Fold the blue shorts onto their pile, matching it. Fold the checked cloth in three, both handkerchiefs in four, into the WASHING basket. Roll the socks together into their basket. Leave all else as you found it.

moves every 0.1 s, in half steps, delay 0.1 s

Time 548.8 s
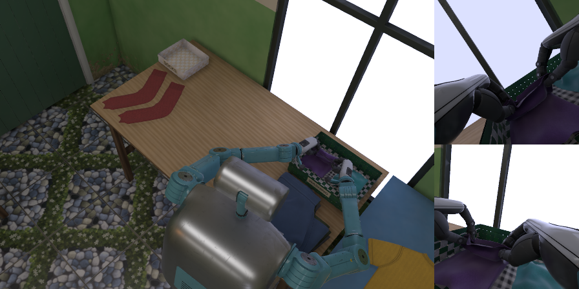C555 R640870487476572565563461567000t516543623i521556626m505552623e626842368 L621870505551584517437550440000t517458623i521444625m505444625e509838473

R487508486495500504500e501502488 L488508488496498506500e490496507
R488506488495500503500e500504491 L491506489498498505500
R493504490 L492506493
R496502495498500501500 L496502495499500503500
L497500499
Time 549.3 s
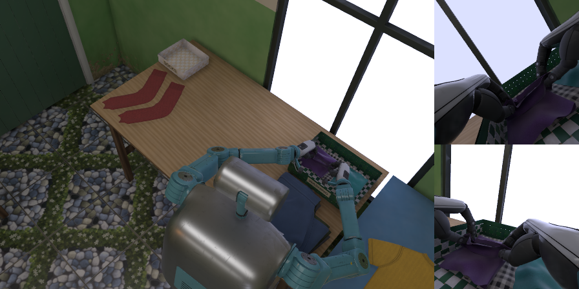C555 R636872484474574562564465568000t516543623i521556626m505552623e626843365 L618872502547587516436546439000t517458623i521444625m505444625e507839474

hold
hold
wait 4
R502498499498500501500t501513495i500486495m500497499 Lt500487495i499511495m500505497
R501498497496500502500t500505498i500493497m500501500 L500500500499500503500t500489496i500511496m500505498
R499500498496500502500t499496501i500499499m500504501 L500500500496500506500t500493497i500508497m500503498
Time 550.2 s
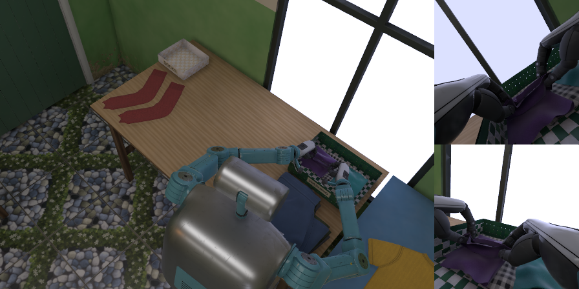C555 R636872483474575561565467568000t517543623i522556626m504552623e626843365 L618872502546587515435545439000t517458623i520444625m504444625e507838474

R498500496495500504500t498493502i499503500m500506502 L500500500494500507500t499501500i500501499m500499499
R497498497494500505500t498489502i499505500m500508502 L499500498494500507500t498508502i500496500m500496500
R497498497493500503500t499493501i500504500m500505501 L498498496494500507500i500496500
R494498496493500503500t500493500i500505500m500505500 L497498495495498509500t499511502i500492501m500494501
R496500495494500505500t500499500i500501500m500501500 L496498495495498509500t500504500i500497500m500498500
